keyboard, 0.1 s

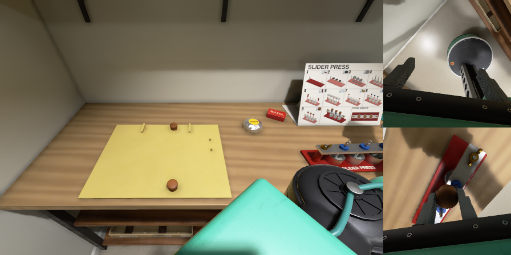R 717 377 421, 0 100 0, 65 0 -76, 36. L -461 211 -59, 0 100 0, 80 0 61, 110. Base. Head -37 42. Camera 540, 0 66 75, 100 0 0

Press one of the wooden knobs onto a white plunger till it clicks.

R> d2 f1 x10
